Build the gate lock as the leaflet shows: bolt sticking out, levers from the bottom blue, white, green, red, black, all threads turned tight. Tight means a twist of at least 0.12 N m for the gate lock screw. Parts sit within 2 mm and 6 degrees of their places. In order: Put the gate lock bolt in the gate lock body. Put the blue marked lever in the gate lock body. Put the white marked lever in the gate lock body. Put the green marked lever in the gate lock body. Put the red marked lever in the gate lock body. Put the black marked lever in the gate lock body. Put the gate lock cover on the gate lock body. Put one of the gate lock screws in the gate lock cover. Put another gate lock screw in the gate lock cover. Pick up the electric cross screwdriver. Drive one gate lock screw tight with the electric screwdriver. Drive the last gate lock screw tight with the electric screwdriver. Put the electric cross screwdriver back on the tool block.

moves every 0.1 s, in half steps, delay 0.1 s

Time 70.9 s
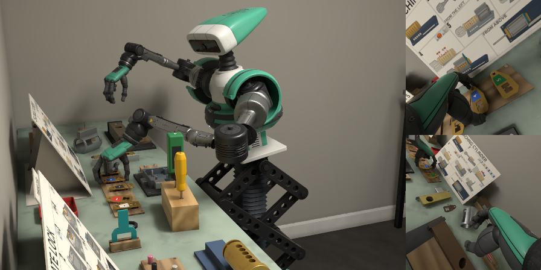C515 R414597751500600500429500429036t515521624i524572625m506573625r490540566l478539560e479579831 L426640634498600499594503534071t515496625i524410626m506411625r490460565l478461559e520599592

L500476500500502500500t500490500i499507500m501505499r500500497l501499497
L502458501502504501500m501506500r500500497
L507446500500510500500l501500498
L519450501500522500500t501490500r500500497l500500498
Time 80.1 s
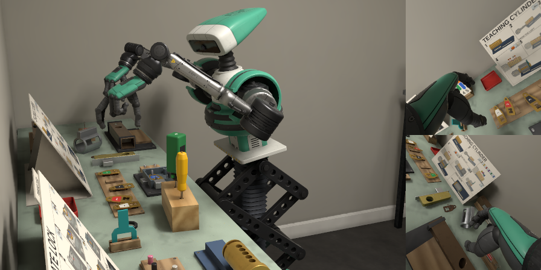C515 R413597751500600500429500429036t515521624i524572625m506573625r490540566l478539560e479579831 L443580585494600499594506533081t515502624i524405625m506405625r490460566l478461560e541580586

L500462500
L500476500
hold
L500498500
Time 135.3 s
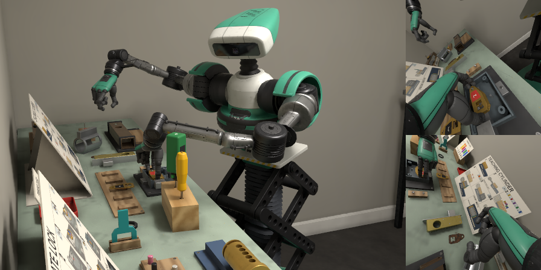C515 R411600713500600500458500409030t516516607i516578608m506544574r490541566l478539559e469582795 L460636634499600507534507406069t515495624i524411625m506411625r490458556l478458551e547598591

Lt500489500
hold
hold
Lt500494500i499503500m501503500
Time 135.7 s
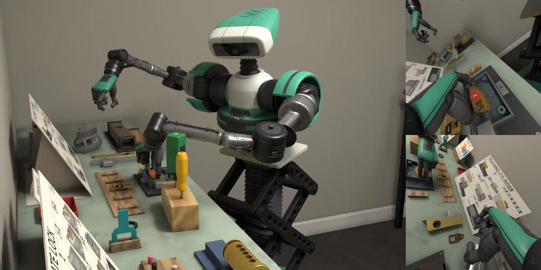C515 R411600713500600500458500409030t516516607i516578608m506544574r490541566l478539559e469582795 L460636634499600507535507406069t516495624i524411625m506411625r490457556l478458550e547598591

Lt500499500i501500500m500500499
L502498499t500501500i500499500m500499500
L502496499t500501500i500498500m500498500
L502486499t500502500i499498500m500497500
L500474500t500503500i499497500m500497500
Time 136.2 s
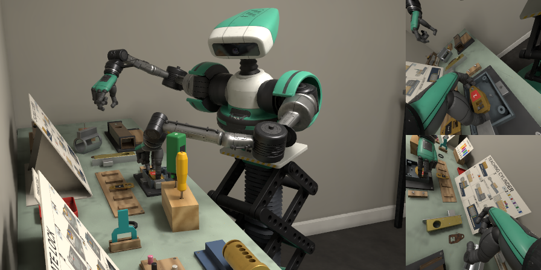C515 R410600713500600500458500409030t516516607i516578608m506544574r490541566l478539559e469582795 L460636634499600507534507406072t516497624i525409625m506409625r490457556l478458550e547598591

L496462497500494500500t500505500i499495500m500495500r500501504l500501503
L490458494500482500500i500497500m500497500r500501503
L481466487500466500500r500502507l501502506
L474478482500452500500r500501504l500501503
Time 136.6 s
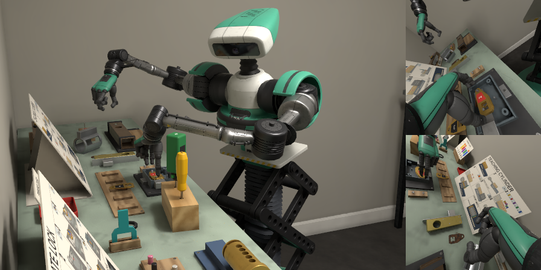C515 R410600713500600500458500409030t516516607i516578608m506544574r490541566l478539559e469582795 L459629633498600507539507408081t516501624i524404625m506405625r490458558l478459553e547595590

L470488480497442499500e518480487
L467494477497436499500r500500502l500500502e516474488
L465496478497434499500t499500500r500500502
L464496477500432500500r500500502
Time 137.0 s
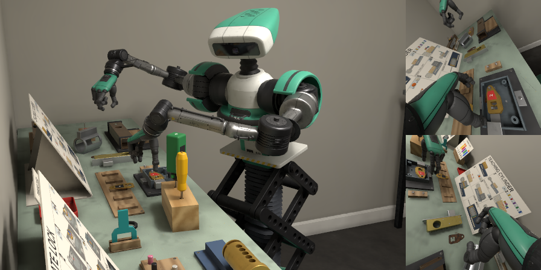C515 R410600713500600500458500409030t516516607i516578608m506544574r490541566l478539559e469582795 L453626629497600504570505429082t516502624i524405625m506405625r490459563l478460556e550591588

L462498478500432500500r500500502l501500502
L462498478497432499500
L465498478497434499500
L465500478497434499500
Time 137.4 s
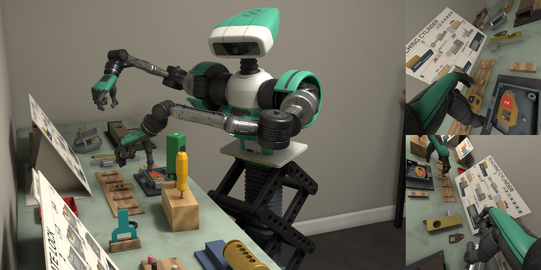C515 R411600713500600500458500409030t516516607i516578608m506544574r490541566l478539559e469582795 L446626624497600502595504468082t515502624i524405625m506405625r490459565l479460559e550587588

L465508478499438498500e471480514
L469516481499442498500
L474528482499452498500
L481536487499464498500
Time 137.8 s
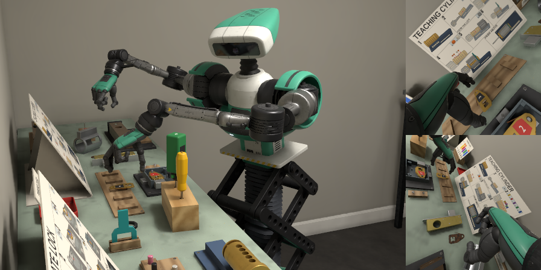C515 R411600713500600500458500409030t516516607i516578608m506544574r490541566l478539559e469582795 L439627620497600500599503511082t515502624i524405625m506405625r490459565l479460559e544583590

L489536492499480498500
L496528497498492501500
hold
hold
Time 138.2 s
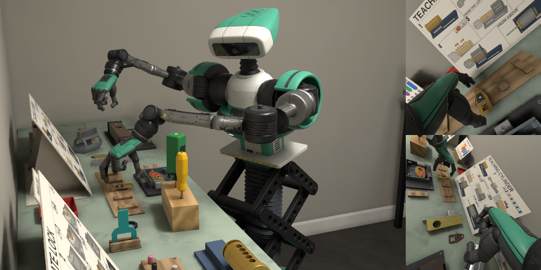C515 R410600713500600500458500409030t516516607i516578608m506544574r490541566l478539559e469582795 L436634618498600499596502528082t515502624i524405625m506405625r490459565l479460559e541586593

L500500500
hold
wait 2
L500506500t500502500i500498500m500498500
L498512501
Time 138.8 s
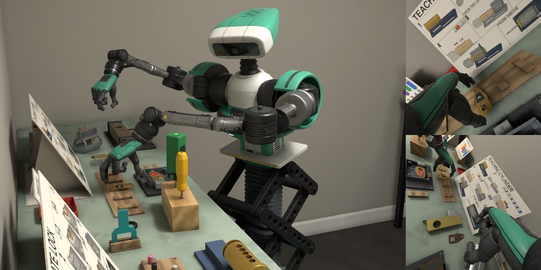C515 R410600713500600500458500409030t516516607i516578608m506544574r490541566l478539559e469582795 L436634618497600499596503528082t515502624i524405625m506405625r490459565l479460559e541586593

L496522500
L496526500
L497522499
L498514501
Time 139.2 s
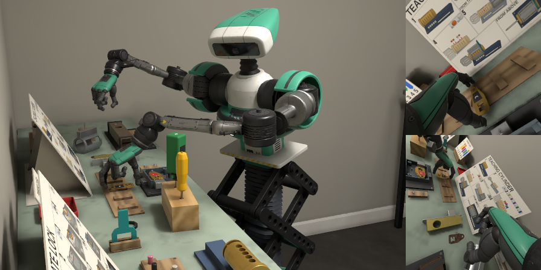C515 R410600713500600500458500409030t516516607i516578608m506544574r490541566l478539559e469582795 L436639618498600499596503528086t515504624i524403625m506403625r490459565l479460559e540588593

hold
hold
hold
L499500498t500496500i500504500m500503500
L496500497t500496501i500502501
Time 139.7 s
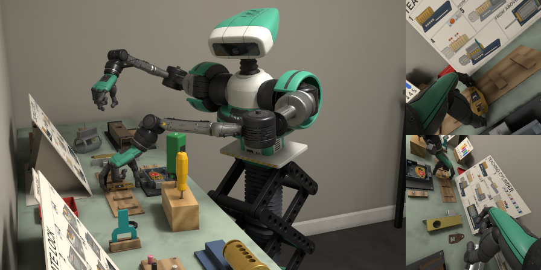C515 R410600713500600500458500409030t516516607i516578608m506544574r490541566l478539559e469582795 L435640618497600499596503528086t515504624i524403625m506403625r490459565l479460559e540589594

L492500498t500492501i499504501m500505500r500500499l500500499
L490498499t500499500i500501500m500501500r500501501l500501500
L490498499t500495500i500503500m500502500r500501500
L492498498t500492500i500504500m500503500r500500497l500500498
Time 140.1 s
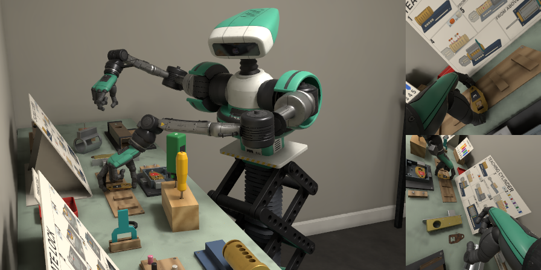C515 R410600713500600500458500409030t516516607i516578608m506544574r490541566l478539559e469582795 L434640618497600499596503527077t515499625i524407626m506407625r490460566l479461559e539589594

Lt500501500i500500499m500500501r500500501l500500501
Lm500499500r500500501
L500500500t500505499
hold
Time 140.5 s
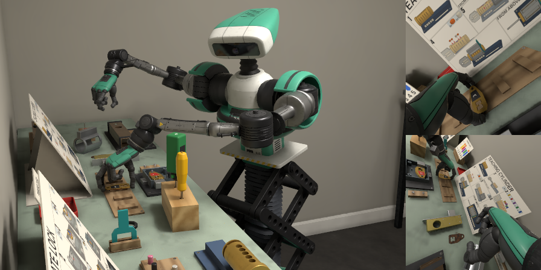C515 R410600713500600500458500409030t516516607i516578608m506544574r490541566l478539559e469582795 L433640617497600499596503528076t515499625i524407625m506407625r490460566l478461560e538589595

Lt500501500i500499501
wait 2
Li500501500
hold
Lt500496500i500503500m500505501
Li500504500
